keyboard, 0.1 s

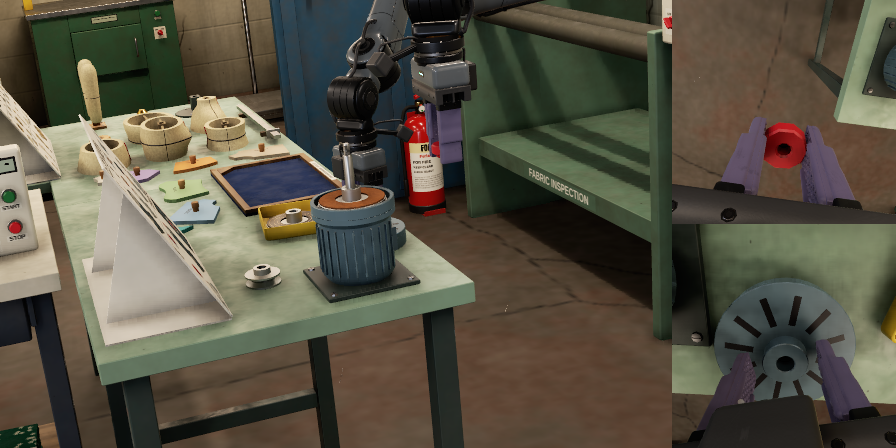R -13 593 1838, 0 100 0, -53 0 85, 56. L 106 389 1457, -1 100 0, -26 0 97, 32. Base. Camera 644, -3 31 95, 99 11 0

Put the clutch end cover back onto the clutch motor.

R> f1 L> x32
